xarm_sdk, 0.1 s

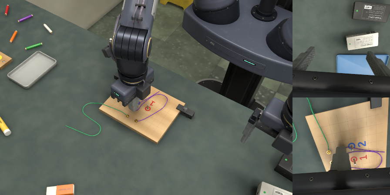R 561 -106 28, 0 0 -100, -100 3 0, 0. L 543 243 152, 0 0 -100, 0 100 0, 110. Camera 920 203 684, -49 -36 -79, -62 79 2
right.set_servo_cartesian([561.2, -105.7, 28.4, 179.8, -0.2, -91.9])
right.set_gripper_position(0)
left.set_servo_cartesian([543.2, 243.0, 152.2, -180.0, -0.1, -179.9])
left.set_gripper_position(850)

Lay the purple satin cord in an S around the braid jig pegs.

right.set_servo_cartesian([553.6, -127.7, 29.3, 179.9, -0.2, -108.5])
left.set_servo_cartesian([543.1, 243.0, 152.3, -180.0, -0.1, -179.9])
